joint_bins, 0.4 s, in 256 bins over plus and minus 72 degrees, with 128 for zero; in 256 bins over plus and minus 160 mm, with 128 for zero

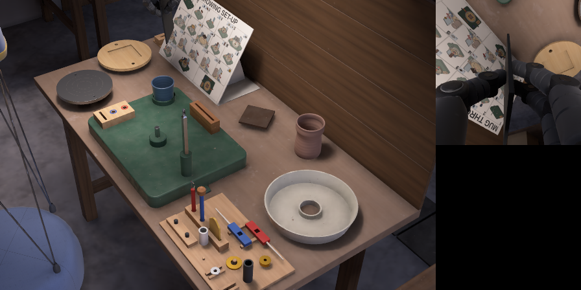R joints 114 32 -125 119 -51 -3 35, 715 -92 1082, 20 15 -97, -74 67 -5, 0, tips 0 -11 176, 15 10 178, -15 10 178. Torso joints 843. Base. Camera -169 -1779 2106, 41 63 -65, 84 -55 0

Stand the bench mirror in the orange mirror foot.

133 148 120 135 131 132 94 0 128 128 128 128 128 128 128 128 128 128 128 128 128
